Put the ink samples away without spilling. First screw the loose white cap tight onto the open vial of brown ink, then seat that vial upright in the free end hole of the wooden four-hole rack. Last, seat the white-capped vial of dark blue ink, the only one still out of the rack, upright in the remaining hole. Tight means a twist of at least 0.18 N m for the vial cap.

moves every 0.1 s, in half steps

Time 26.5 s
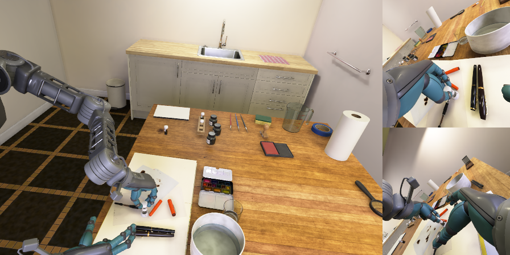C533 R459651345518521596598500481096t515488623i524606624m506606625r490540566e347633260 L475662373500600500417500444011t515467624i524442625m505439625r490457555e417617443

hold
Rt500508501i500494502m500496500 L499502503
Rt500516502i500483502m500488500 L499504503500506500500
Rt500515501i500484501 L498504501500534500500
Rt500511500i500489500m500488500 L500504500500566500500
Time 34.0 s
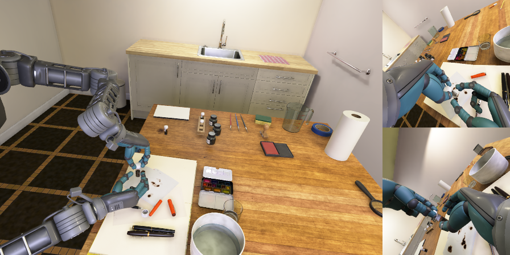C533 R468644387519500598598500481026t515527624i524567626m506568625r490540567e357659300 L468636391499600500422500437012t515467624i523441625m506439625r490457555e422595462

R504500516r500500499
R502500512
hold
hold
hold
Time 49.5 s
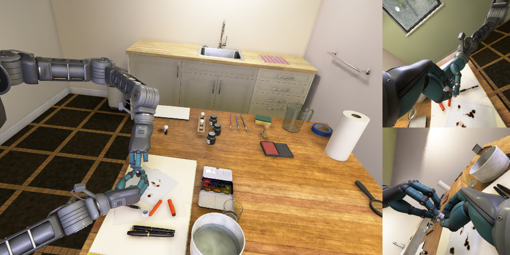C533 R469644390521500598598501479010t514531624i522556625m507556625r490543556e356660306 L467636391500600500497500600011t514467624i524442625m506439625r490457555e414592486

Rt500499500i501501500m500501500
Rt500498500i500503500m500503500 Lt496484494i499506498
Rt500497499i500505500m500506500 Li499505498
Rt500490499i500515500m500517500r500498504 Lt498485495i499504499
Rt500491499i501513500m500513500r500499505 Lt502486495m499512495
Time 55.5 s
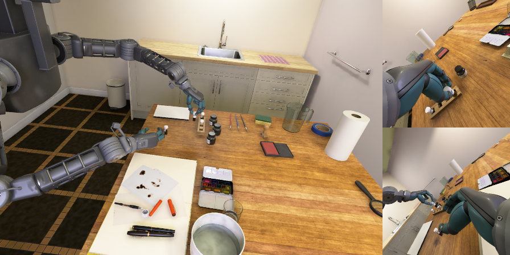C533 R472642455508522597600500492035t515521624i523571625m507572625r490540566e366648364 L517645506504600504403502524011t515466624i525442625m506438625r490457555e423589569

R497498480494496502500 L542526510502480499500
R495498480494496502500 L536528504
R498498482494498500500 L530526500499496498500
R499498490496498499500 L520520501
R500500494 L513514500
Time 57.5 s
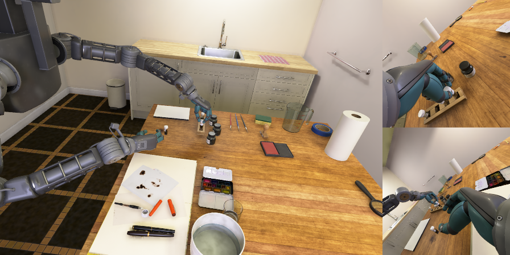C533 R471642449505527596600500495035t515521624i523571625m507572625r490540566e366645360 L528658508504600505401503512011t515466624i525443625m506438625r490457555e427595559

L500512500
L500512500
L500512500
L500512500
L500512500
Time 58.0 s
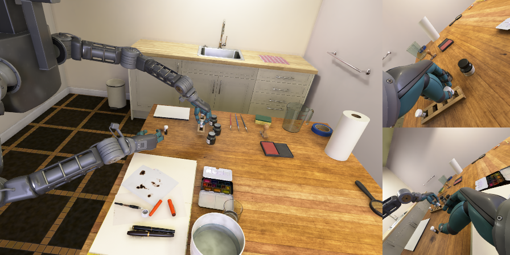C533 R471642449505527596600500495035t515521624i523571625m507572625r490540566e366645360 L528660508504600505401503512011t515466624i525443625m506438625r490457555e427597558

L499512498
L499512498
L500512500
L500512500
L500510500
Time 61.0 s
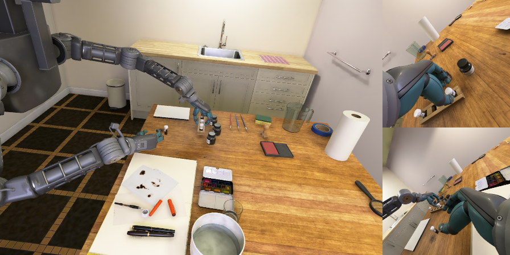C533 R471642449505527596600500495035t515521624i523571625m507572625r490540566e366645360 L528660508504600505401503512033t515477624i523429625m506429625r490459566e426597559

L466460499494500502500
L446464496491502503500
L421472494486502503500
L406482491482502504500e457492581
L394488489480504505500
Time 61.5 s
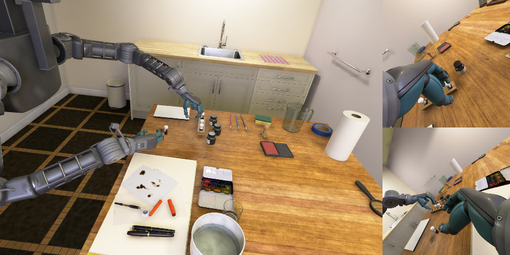C533 R471642449505527596600500495035t515521624i523571625m507572625r490540566e366645360 L515652507502600496401503513032t515477624i523429625m506429625r490459566e420594575

L390490489479504507500
L392494490479504507500
L397498490481504507500
L414510492485504505500e457504545
L436524493487502505500e468504530
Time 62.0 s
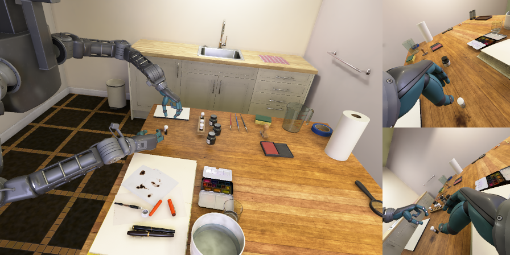C533 R471642449505527596600500495035t515521624i523571625m507572625r490540566e366645360 L485651503497598478401501516032t515477624i523429625m506429625r490459566e407595591

L460536495
L480542497496500501500
L493536498
L498526501
L501512502
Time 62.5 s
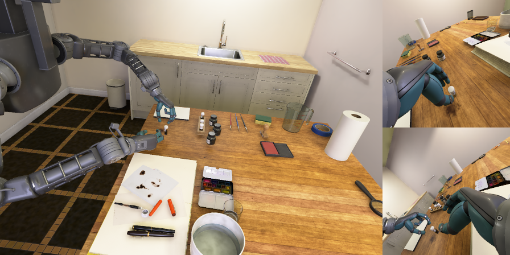C533 R471642449505527596600500495035t515521624i523571625m507572625r490540566e366645360 L479659503496597474401500516032t515477624i523429625m506429625r490459566e404599593

hold
hold
hold
L505502496t500497500m500501500
L507506491t500492499i500503500m500503499r500500498
L510510488t500497500i500501500m500501500r500501500
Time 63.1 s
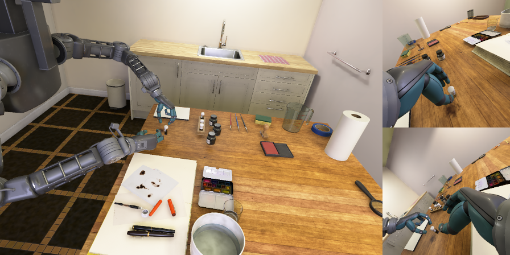C533 R471642449505527596600500495035t515521624i523571625m507572625r490540566e366645360 L480660502496597475401500516029t515474624i523430625m506431625r490459566e405599592

L509514488t501493498i500504499m500504499r500500499
L506518494t500503500i500501500m501500500r500500501
L503520497
L502516499i500499501m500499501
L501512502
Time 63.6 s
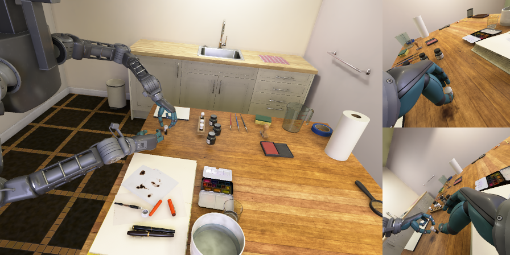C533 R471642449505527596600500495035t515521624i523571625m507572625r490540566e366645360 L482664500496597474401500516027t515474624i523432625m506432625r490460566e406601590

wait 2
L500500500
hold
Lt500496501i500506500m500505500
hold
Lt500495500i500506500m500505500
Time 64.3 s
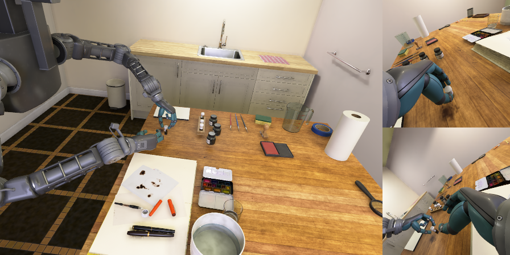C533 R471642449505527596600500495035t515521624i523571625m507572625r490540566e366645360 L482665500496597475401500516021t515472625i524436626m506435626r490460566e406602590

Lt500494500i500506500m500505500
Lt500494500i500506500m500505500
Lt500499500i500502500m500506500
Lt500497499i500503499m500501499
Lt501491497i499505498m500502498r500500499
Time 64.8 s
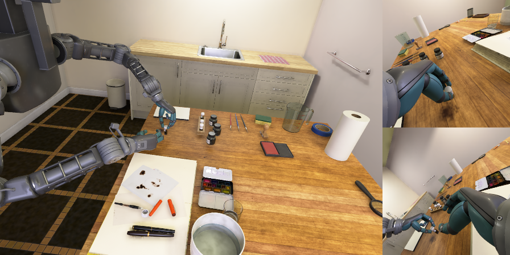C533 R471642449505527596600500495035t515521624i523571625m507572625r490540566e366645360 L482665500496597475401500516015t515470625i524440626m506441626r490460566e406602590

Lt501486496i499507498m500503498r500500497
Lt502486496m500505498
Li499508498r500500497
Li498508497m500506497r500500497
hold
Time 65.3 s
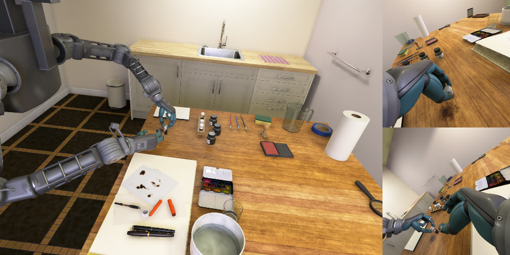C533 R471642449505527596600500495035t515521624i523571625m507572625r490540566e366645360 L482665500496597475401500516012t515468624i525441626m506440625r490460562e406602590

Lr500500497
hold
Lm500505498r500499497
L500492500
L500484500
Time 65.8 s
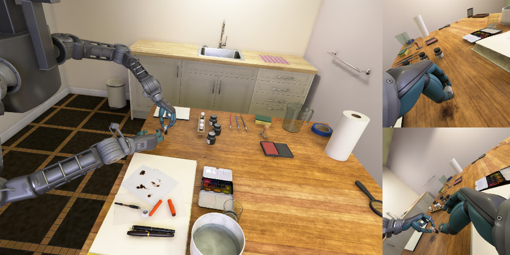C533 R471642449505527596600500495035t515521624i523571625m507572625r490540566e366645360 L482665500496597475401500516012t515468625i524441626m507441625r490459558e406602590

L503470501r500499498
L506460504
L517454513
L534456524
L554464538e506476500
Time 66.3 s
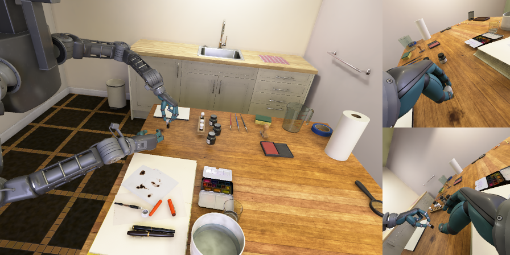C533 R471642449505527596600500495035t515521624i523571625m507572625r490540566e366645360 L484656502496597475401500516012t515468625i524441626m507441625r490458556e406598591

L569472550e508480497
L578480557e512486492
L583484560e514492486
L586482563t502485495r500499500e519494481
L586484563i499508497e523494475
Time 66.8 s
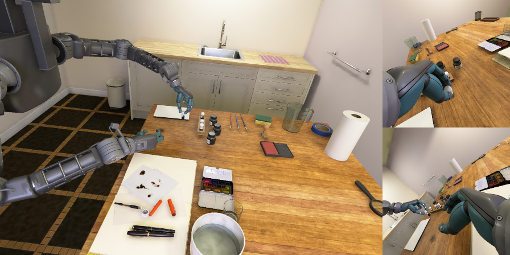C533 R471642449505527596600500495035t515521624i523571625m507572625r490540566e366645360 L505650518495597475401499516012t515468625i524441626m507440625r490458556e410594588

L584486557
L580492552499500498500t502486496i498509497m499506498
L570502541
L559512530
L546520515
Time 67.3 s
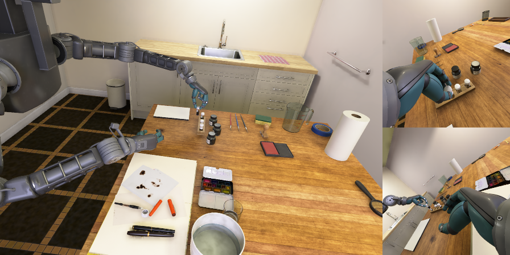C533 R471642449505527596600500495035t515521624i523571625m507572625r490540566e366645360 L525649530495596474401500517012t515468624i524440626m506440625r490457556e418596577

L532524508
L520522501
L513514500
L508506499
hold
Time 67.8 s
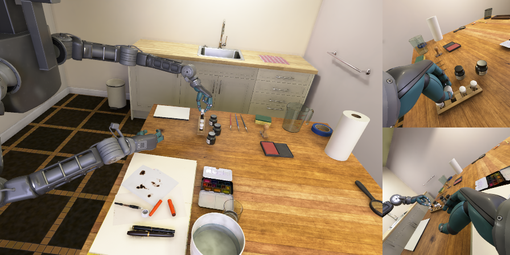C533 R471642449505527596600500495035t515521624i523571625m507572625r490540566e366645360 L530653530496597474401500516012t515468624i524440626m506441625r490457556e421598570

hold
hold
L500502500
L500504500
L501508502
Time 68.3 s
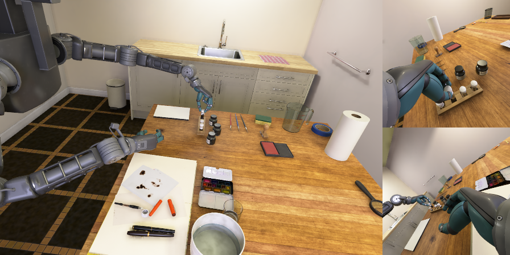C533 R471642449505527596600500495035t515521624i523571625m507572625r490540566e366645360 L530654530496597474401500516012t515468624i524440626m506441625r490457556e421598570

L503510501
L503510501
L503510501
L501512502
L501514502
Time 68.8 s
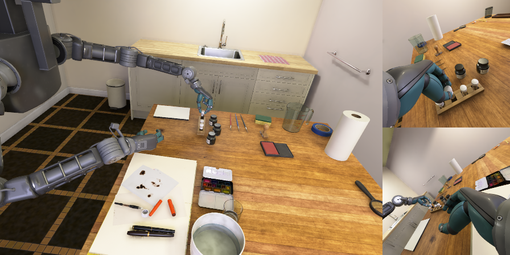C533 R471642449505527596600500495035t515521624i523571625m507572625r490540566e366645360 L531656531496597474401500516012t515468624i524440626m506441625r490457556e422599569

L500512500
L500510500
L500510500
L500512500
L500512500
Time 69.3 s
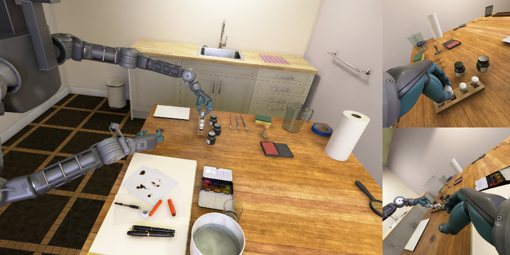C533 R471642449505527596600500495035t515521624i523571625m507572625r490540566e366645360 L531659531496597474401500516012t515468624i524440626m506441625r490457556e422601568

L500512500
L500512500
L500512500
L500512500
L500512500
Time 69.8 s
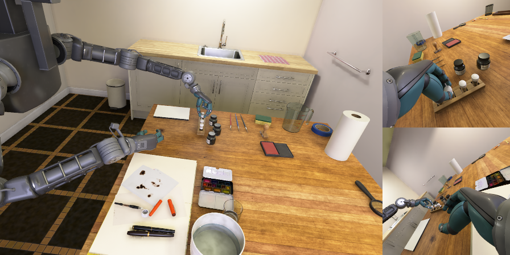C533 R471642449505527596600500495035t515521624i523571625m507572625r490540566e366645360 L531663531496597474401500516012t515468624i524440626m506441625r490457556e422602567

L502512499
L502512499
L500510500
L500500500
hold
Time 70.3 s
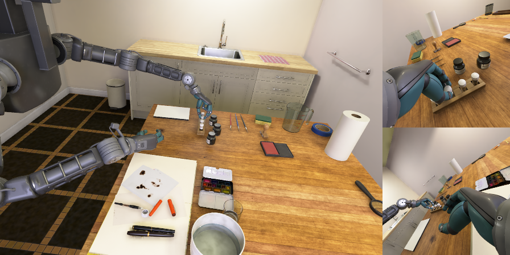C533 R471642449505527596600500495035t515521624i523571625m507572625r490540566e366645360 L531664531496597474401500516012t515468624i524441626m506441625r490457556e422603566

hold
hold
hold
hold
Lt502486496m500505498
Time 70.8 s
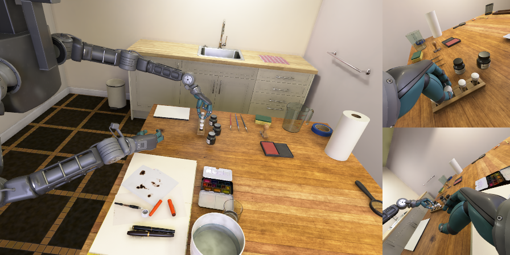C533 R471642449505527596600500495035t515521624i523571625m507572625r490540566e366645360 L531664531496597474401500516012t515468624i524440626m506441625r490457556e422603566

L498500501t501493498i499504499m500502499
Lt500501500i500499500m500499500
Lt500502500i500498500m500498500
Lt500504500i500496500m500496500
Lt500509500i500489500m500490500r500501503
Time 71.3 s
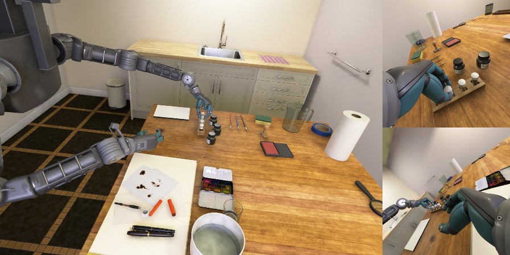C533 R471642449505527596600500495035t515521624i523571625m507572625r490540566e366645360 L531664531496597474401500516017t515470625i524438626m506438625r490457556e422603566

Lt500507500i500491500r500501505
Lt500504500r500501505
Li500499500r500501505
Lr500501505
Lr500501504
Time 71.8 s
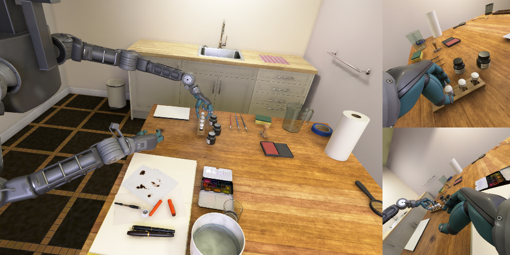C533 R471642449505527596600500495035t515521624i523571625m507572625r490540566e366645360 L531664531496597474401500516033t515477625i524429626m506429625r490459563e422603566

hold
Lr500501501
hold
hold
L500496500
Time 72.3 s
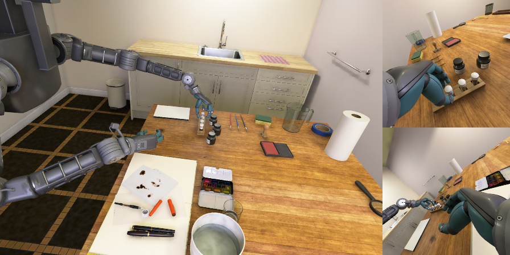C533 R471642449505527596600500495035t515521624i523571625m507572625r490540566e366645360 L531664531496597474401500516033t515477625i524429626m506429625r490460566e422603566

L500488500
L498476501
L494462500
L481450494
L464444489
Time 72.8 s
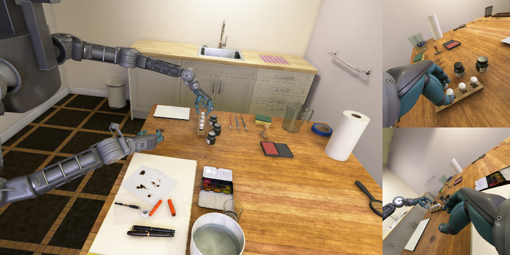C533 R471642449505527596600500495035t515521624i523571625m507572625r490540566e366645360 L529657530496597474401500516033t515477625i524429626m506429625r490460566e420600571

L445442483
L429442479
L424448476e457470564
L428456477
L444464480
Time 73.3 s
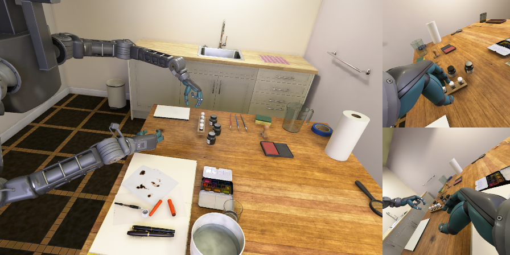C533 R471642449505527596600500495035t515521624i523571625m507572625r490540566e366645360 L512643525497597475401501516033t515477625i524429626m506429625r490460566e411593587

L461476486
L478486493
hold
hold
hold
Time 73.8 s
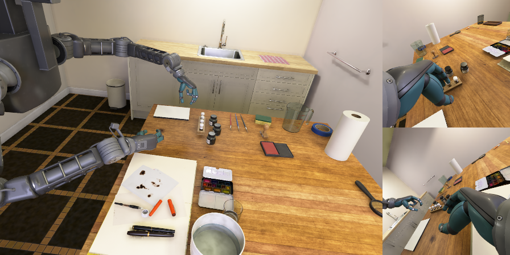C533 R471642449505527596600500495035t515521624i523571625m507572625r490540566e366645360 L507639524496597474401500516033t515477625i524429626m506429625r490460566e408592590

hold
hold
hold
hold
hold
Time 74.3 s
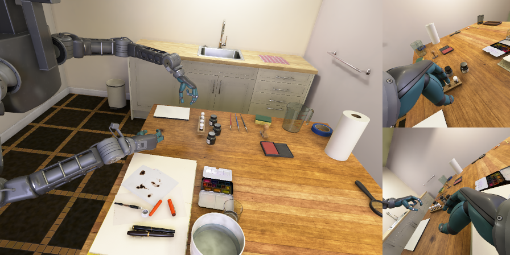C533 R471642449505527596600500495035t515521624i523571625m507572625r490540566e366645360 L507639523496597474401500516033t515477625i524429626m506429625r490460566e408592590

hold
hold
hold
hold
hold
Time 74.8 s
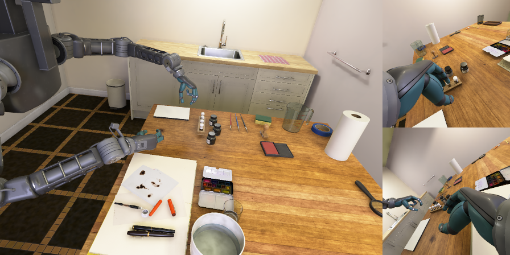C533 R471642449505527596600500495035t515521624i523571625m507572625r490540566e366645360 L507639523496597474401500516033t515477625i524429626m506429625r490460566e408592590

done
